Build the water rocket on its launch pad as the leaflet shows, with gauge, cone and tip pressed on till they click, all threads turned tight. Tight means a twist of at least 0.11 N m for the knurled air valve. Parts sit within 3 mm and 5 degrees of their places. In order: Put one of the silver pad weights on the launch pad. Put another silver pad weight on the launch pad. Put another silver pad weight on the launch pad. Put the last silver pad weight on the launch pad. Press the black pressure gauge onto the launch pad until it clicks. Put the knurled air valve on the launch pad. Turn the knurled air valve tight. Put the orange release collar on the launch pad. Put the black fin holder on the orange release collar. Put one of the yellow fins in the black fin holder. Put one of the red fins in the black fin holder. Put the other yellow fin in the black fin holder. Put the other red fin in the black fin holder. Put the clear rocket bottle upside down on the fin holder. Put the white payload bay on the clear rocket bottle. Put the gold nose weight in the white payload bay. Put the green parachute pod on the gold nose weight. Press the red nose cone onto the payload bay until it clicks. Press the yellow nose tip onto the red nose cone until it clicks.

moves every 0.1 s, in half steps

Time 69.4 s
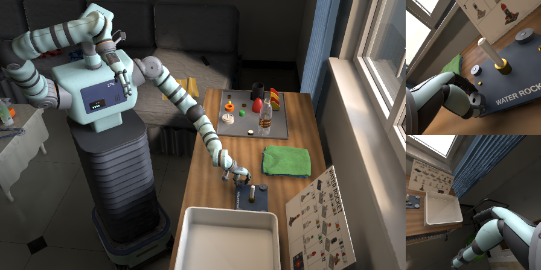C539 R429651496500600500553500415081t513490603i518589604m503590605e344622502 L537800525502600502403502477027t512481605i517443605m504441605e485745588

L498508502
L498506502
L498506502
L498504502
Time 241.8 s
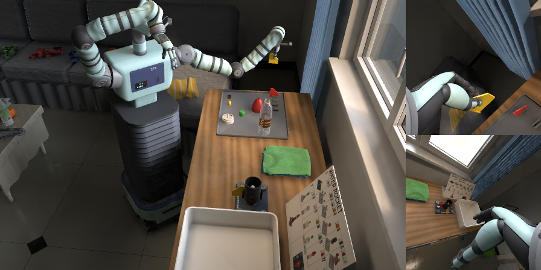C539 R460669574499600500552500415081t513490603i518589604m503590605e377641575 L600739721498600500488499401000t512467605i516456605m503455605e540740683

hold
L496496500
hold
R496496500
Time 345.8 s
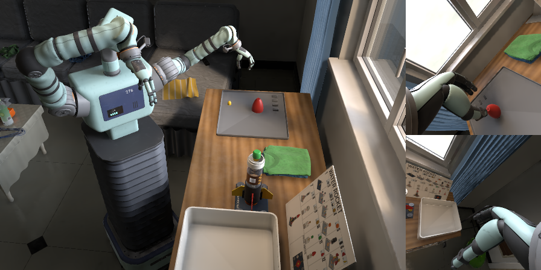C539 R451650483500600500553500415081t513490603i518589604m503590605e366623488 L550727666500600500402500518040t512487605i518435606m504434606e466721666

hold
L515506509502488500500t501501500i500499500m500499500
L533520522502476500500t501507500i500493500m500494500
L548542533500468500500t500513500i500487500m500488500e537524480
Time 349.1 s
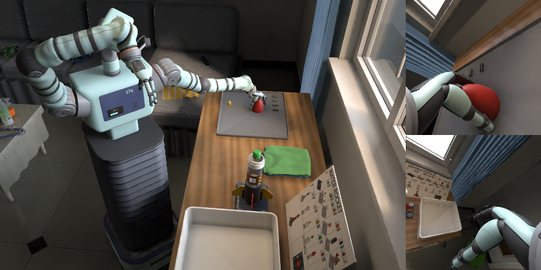C539 R451650483500600500553500415081t513490603i518589604m503590605e366623488 L576801683500600500408500460081t513509604i518412605m504411605e491739643

Lt500489501i500509501m500509500
Lt500486500i500512500m500513500
Lt500489500m500513500
Lt500496500i500504498m500505500
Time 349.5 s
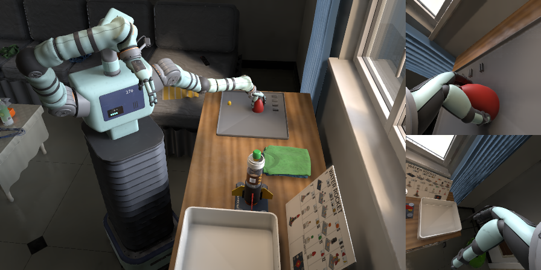C539 R451650483500600500553500415081t513490603i518589604m503590605e366623488 L577801683500600500408500460061t513497604i518424606m504424605e491739643

Lt500497500i500493499
Lt500486500i500503501m500503500
Lt501476498i500511501m500507500
Lt501470495i499519500m500512499
Lm500513499
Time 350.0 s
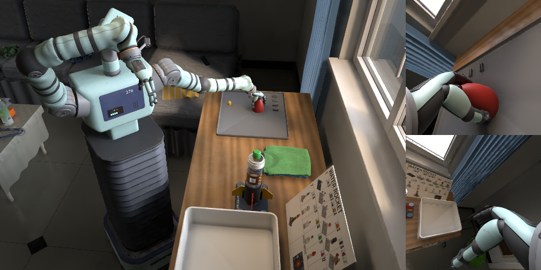C539 R451650483500600500553500415081t513490603i518589604m503590605e366623488 L577801683500600500408500460058t513493605i518423606m503422605e491739643

Lm500514499
hold
Lt501474496i500516500m501513499
L496492500t501478497i500513500m501512499
L496470498t500480498i500512501m501511499
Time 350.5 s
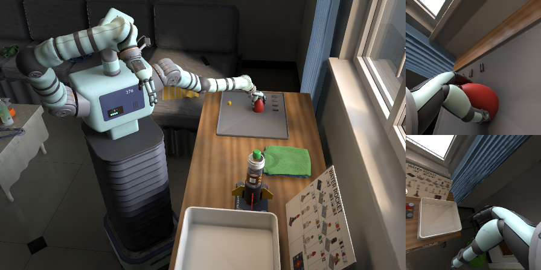C539 R451650483500600500553500415081t513490603i518589604m503590605e366623488 L576800683500600500408500460058t513493605i518423606m503423605e491739643

L498442498t500482498i499510500m501510499
L498410496498500500500t500483498i499509500
L495386490498502500500t501479497i499511500e481488521
L495378484500504500500t501474496i499514500m500512499
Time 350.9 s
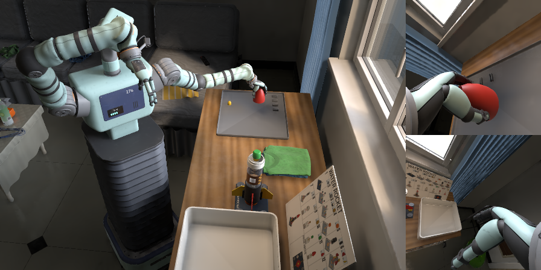C539 R451650483500600500553500415081t513490603i518589604m503590605e366623488 L576779682500600500408500461058t513493605i518423606m503423605e486738648

L495376478500506500500
L494378472500508502500t501475496
L492380466500510502500
L491384456498512500500
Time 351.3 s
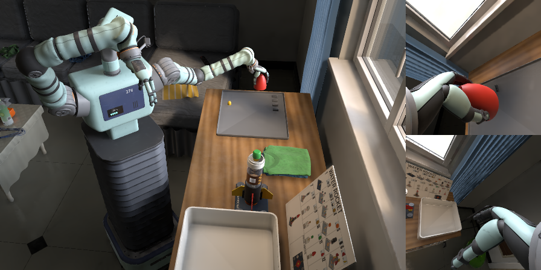C539 R451650483500600500553500415081t513490603i518589604m503590605e366622488 L575754675500600501406500467058t513493605i518423606m503423605e484733653

L491386448498514500500t501477497
L491388442498516502500t501478497i500512500m501511499
L488392437498518502500t500480498i500511501m501510499
L486396431498520500500t500481498i500510501
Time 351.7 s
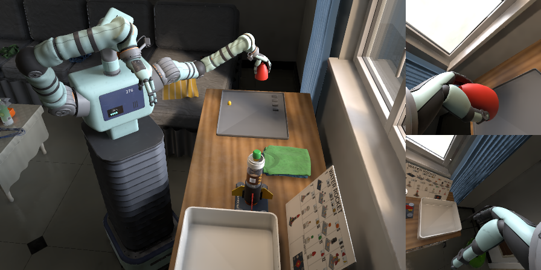C539 R451650483500600500553500415081t513490603i518589604m503590605e366622488 L573730662500600500402500479058t513493605i518423606m503423605e486724657

L486400425500522500500t500482498
L485408419500524502500t501479497i499512500e523450509
L485412413498524502500t501473496i499515500m501512499e526448504
L484416407498526500500t502472495i499516499m501513498
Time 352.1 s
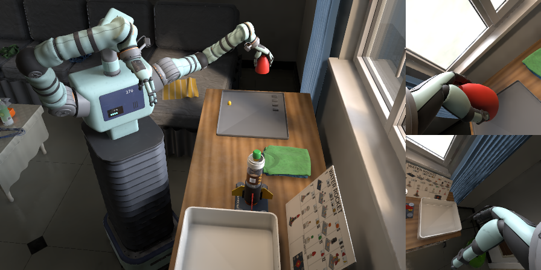C539 R451650483500600500553500415081t513490603i518589604m503590605e366623488 L570711644500600501400500496058t512493605i518423606m504423605e490713660

L482420403498526500500
L482426401498528502500
L482432399498530502500t502473496i499514500m500512499
L480436393498530500500t501475496i499513500m500511499
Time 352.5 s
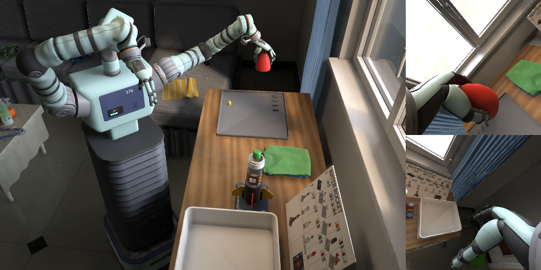C539 R451650483500600500553500415081t513490603i518589604m503590605e366623488 L566696622500600501402500518058t513493605i518424606m503423605e496700659

L480442393498530500500t501478497i499511500m500509499
L482448397498528500500t501481498i499509500e536458472
L482454405498526500500t501483498i499508500e536462468
L483464421498522500500t500484499i499508501m501508500e530468470
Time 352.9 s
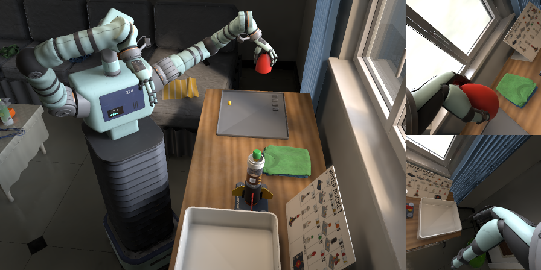C539 R451650483500600500553500415081t513490603i518589604m503590605e366623488 L563686600500600501407499537058t513494605i518423605m503423605e504689653

L486472441498518500500t500485499i500507501
L492482468t500481498i500510501m501509499
L495492490t501475496i499514500m501512498
L496496500t501472495i499516499m500513498
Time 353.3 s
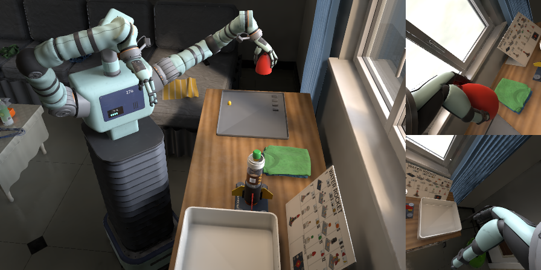C539 R451650483500600500553500415081t513490603i518589604m503590605e366623488 L562684594500600501409500542058t513493605i518423606m504423605e507686650

Li499516500
hold
Lt501473496i499515500m501512499
L496496500t501476496i499513500m501511499
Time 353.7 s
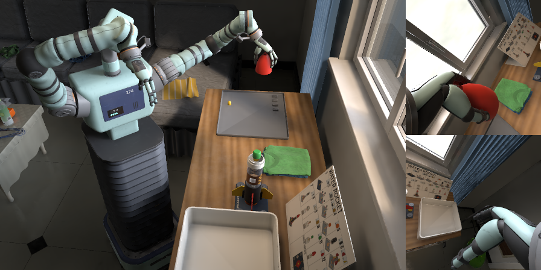C539 R451650483500600500553500415081t513490603i518589604m503590605e366623488 L562684594500600500409500542057t513493605i518423606m503423605e507686650

Lt501478497i499512500m501510499
L496496502t500480497i499510500
Lt500482498i499509500m501509499
hold
Lt500483498i500508500
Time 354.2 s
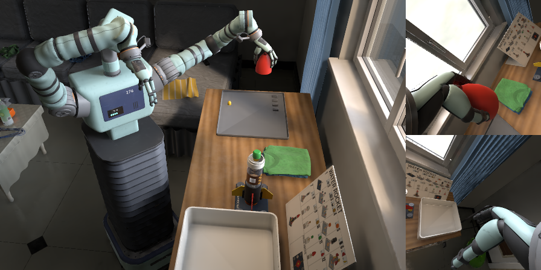C539 R451650483500600500553500415081t513490603i518589604m503590605e366623488 L562684594500600500409500542058t513494605i517423606m503423605e506686650

R496502500 L496498500t500479497i500511500m501510499
R498510498e504510498 L496508500e500510500
R498522498e506524494 L498522498e498522500
R498536498e506538492 L498534498e498532498
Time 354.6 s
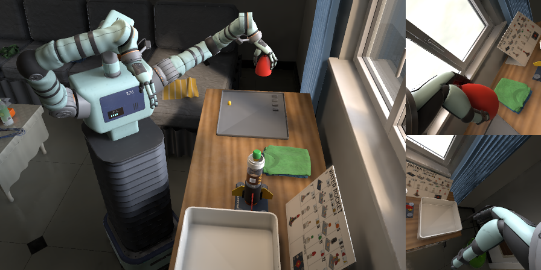C539 R451654483500600500553500415081t513490603i518589604m503590605e366625487 L562687594500600500409500542058t512493604i518423606m504423605e506688650

R498544496502500500500e505544490 L498542498e498540498
R498552496e505548486 L498550498t501480498i499510501e496546500
R496546500500500500500e505544488 L498544500502500500500e498542498
R496538502e506542492 L496536500e500540496
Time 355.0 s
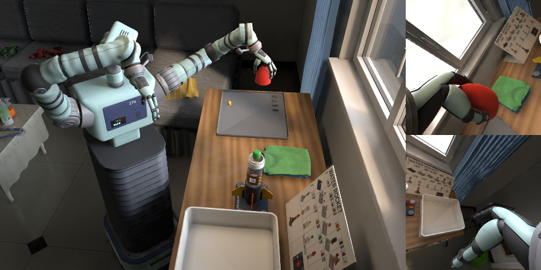C539 R452665482500600501553501415081t513490603i518589604m503590605e367636484 L562698593500600501409499542058t512494604i518423606m504423605e505698650

R496538500e507542490 L496536502e498540496
R496538500e507542490 L496536502t502478497i499512500e498540496
R496536500e508540492 L496534500t502476497i499513500m500511499e498538496
R496538500e507542490 L496536500500500502500t502475497e496538496
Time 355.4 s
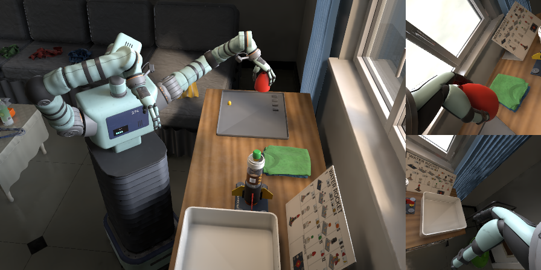C539 R452674482500600501553501415081t513490603i518589604m503590605e368645482 L562707593500600501409499542058t513494604i518424606m504423605e505707649

R496536500e507544490 L496536500e496538496
R496536500e509544489 L498538500e494538496
R496536502e509544489 L498536502e494538496
R496536504e507544490 L496534502e492536496
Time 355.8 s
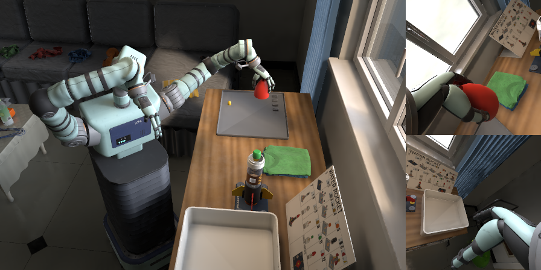C539 R452683482500600501553501415081t513490603i518589604m503590605e369655479 L562716593499600501409498542058t513493605i518423606m503423605e503715648

R494536504e507544490 L494536502e488534499
R494534504e508542492 L494532502e486530499
R494526504e508540496 L496524502498500498500t502474496i499514500m501512499e484522497
R492512504e506534500 L494514504e484512497
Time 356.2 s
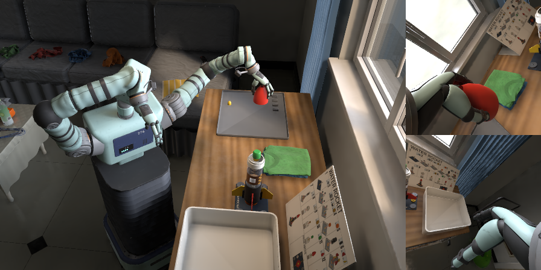C539 R451691482500600501553501415081t513490603i518589604m503590605e370664477 L562724593499600501409499542058t513493605i518423606m503423605e500722648

R492500504 L494502504e486498499
R494496504 L496494504e492492502
R496496504498500500500
hold
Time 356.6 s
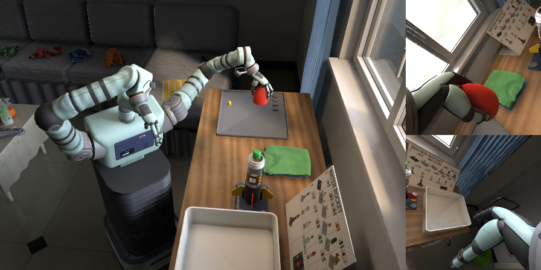C539 R451691483500600500553500415081t513490603i518589604m503590605e370666478 L561724594500600500409500542058t513493605i518423606m504423605e498721648

L498500498
L500496496
L514484495e521502487
L531474490e546504471
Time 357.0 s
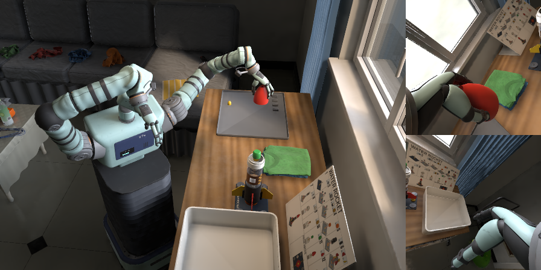C539 R451691483500600500553500415081t513490603i518589604m503590605e370666478 L563723594500600500409499542058t513493605i518423606m504423605e500721647

L563476476500502500500e577512447
L588482459500504498500e594514426
L590484437e585498417
L577484419502504498500
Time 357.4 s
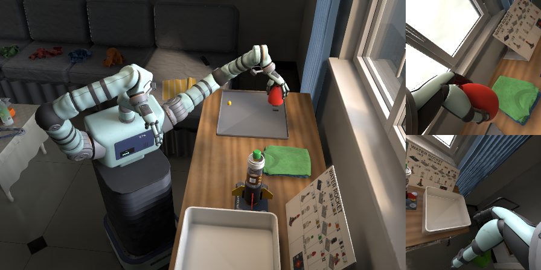C539 R451691483499600500553500415081t513490603i518589604m503590605e370666478 L580720584499600500410499544058t513493605i518423606m504423605e517722632

L559484406502506496500
R492498500 L542486397500506496500
L530488392500508496500
L517492389500508496500
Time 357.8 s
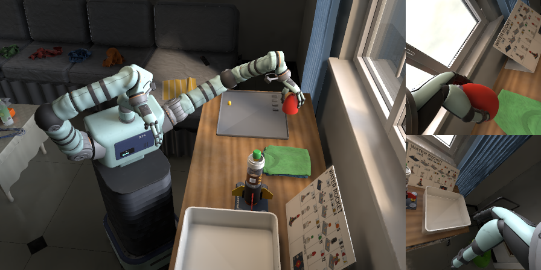C539 R451691483500600500553500415081t513490603i518589604m503590605e369666478 L591717562499600501413499549058t513493605i518423606m504423605e526714614

L503494386500508498500t500475496
L491494384500508498500
L479494387500510496500
L467496390498510498500
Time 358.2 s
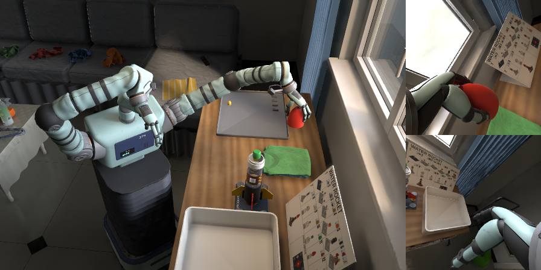C539 R451691483499600500553500415081t513490603i518589604m503590605e370666478 L589717537500600501416499555058t513493605i518423606m504423605e529708599

L454498393498508498500
L442500399498508498500
L429502410500508500500
L417502419500508500500
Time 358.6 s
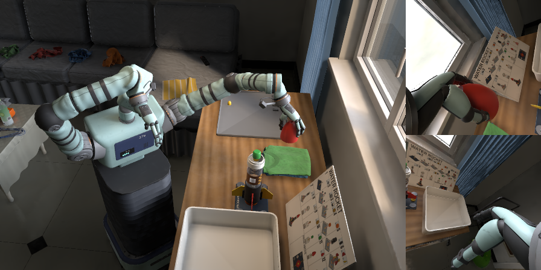C539 R451691483499600500553500415081t513490603i518589604m503590605e370666478 L577717514500600501420500560058t512493605i518423606m504423605e528704589

L404504436498506500500
L397504454498504500500
L400504474500504500500e500498498
L411504489
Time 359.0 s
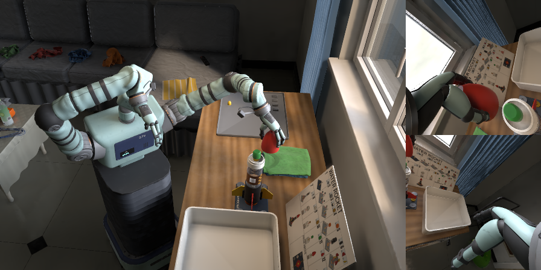C539 R451691483499600500553500415081t513490603i518589604m503590605e370666478 L556719504501600500422501563058t512493605i518423606m504423605e528702587

L438508498
L462510502
L482506503
L494500502
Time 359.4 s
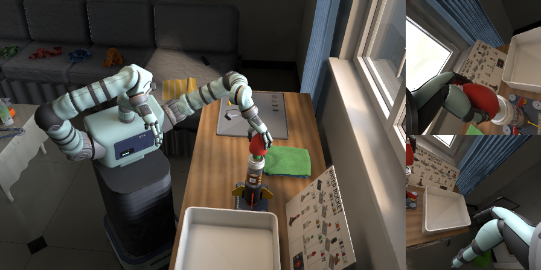C539 R451691483499600500553500415081t513490603i518589604m503590605e370666478 L547721504501600500422500563058t512493605i518423606m504423605e528702589

Lt502475496
hold
L496498500
L496506502498500504500
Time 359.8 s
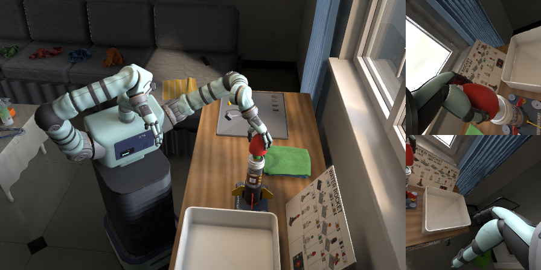C539 R451691483499600500553500415081t513490603i518589604m503590605e370666478 L547722504500600500422500563058t513493605i518423606m504423605e528702589

L496516502496500506500
L496528502498500506500t502477497i499512500m500511499
L496534502t501478497
L496528500t501479497i499511500m501510499
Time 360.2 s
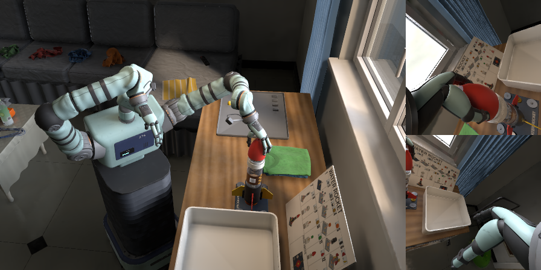C539 R451691483499600500553500415081t513490603i518589604m503590605e370666478 L546729504496600499422498563058t513493605i518423606m503423605e528704591

L496518500t501478497i499512500
Lt501477497m501511499
hold
L498496500
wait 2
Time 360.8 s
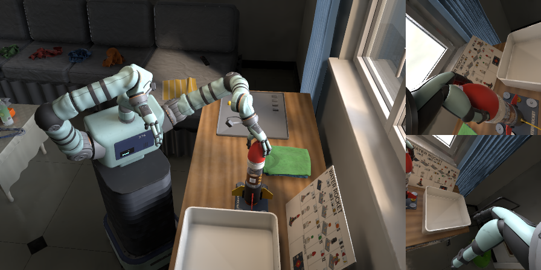C539 R451691483499600500553500415081t513490603i518589604m503590605e370666478 L546731504496600499422498563058t513493605i518423606m504423605e528705592

L494498502500500498500
L492500502500500496500
L494500502500500496500
L498502502
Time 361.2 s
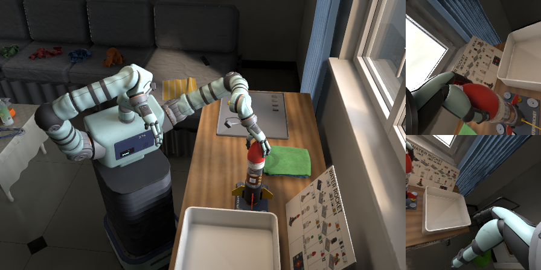C539 R451691483499600500553500415081t513490603i518589604m503590605e370666478 L546732504498600499422499563058t513493605i518423606m504423605e528705592

hold
L498500500
hold
L496498500
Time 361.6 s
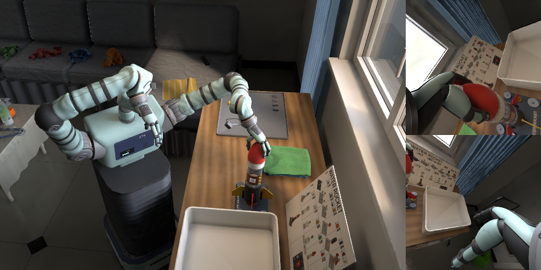C539 R451691483499600500553500415081t513490603i518589604m503590605e370666478 L546733504498600499422499563058t513493605i518423606m504423605e529705592

hold
hold
R522496503508490496500t500501500e523516481
R550498503516478493500i500499500m500499500 Lt500477497
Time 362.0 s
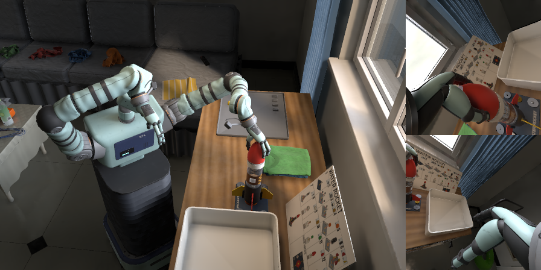C539 R455691484501600504558502419081t513490603i518589604m503590605e372667476 L546733504499600499422499563058t513493605i518423606m504423605e529705592

R578510501521468489500
R600522504527460482500
R609530506529462474500
R606536504530468468500
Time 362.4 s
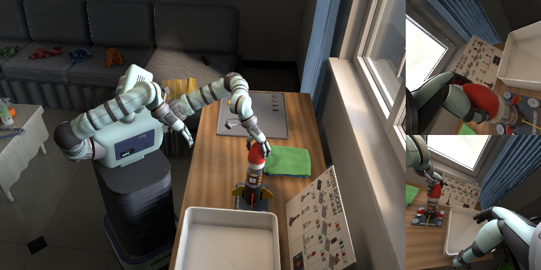C539 R474696484509597521576507436081t513491603i518588604m503589605e385677467 L546733504498600499422499563058t513493605i518423606m504423605e529705592

R605542506532474464500
R603546506534480462500
R600552504538486460500
R598558504542492459500
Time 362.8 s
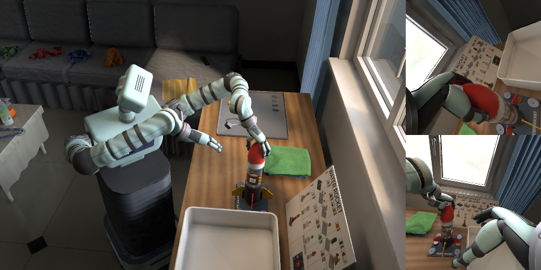C539 R501708486531581550587498450081t513491603i518588604m503589605e398696457 L546733504499600499422499563058t513493605i518423606m504423605e529705593

R594564504544498461500
R590570505548504465500
R586578505550508467500
R580586505550508471500
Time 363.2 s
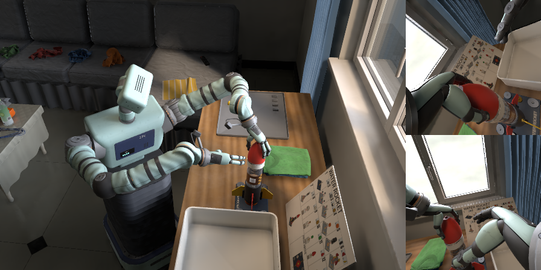C539 R522723487549548572584494446081t513491603i518588604m503589605e410721453 L546733504498600499422499563058t513493605i518423606m504423605e529705593

R568594506547508477500
R556600507543510481500
R541594512529508488500
R527578518516506493500
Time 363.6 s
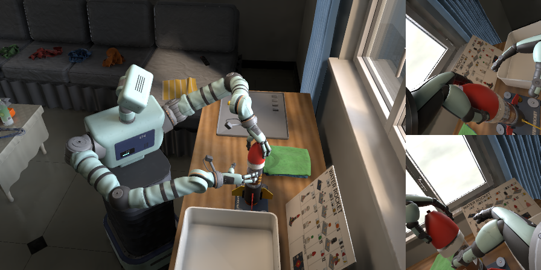C539 R535743488557523579581500442081t513491603i518588604m503589605e418745459 L546733504498600499422499563058t513493605i518423606m504423605e529705593

R520544525
R516512527
R507498520
hold
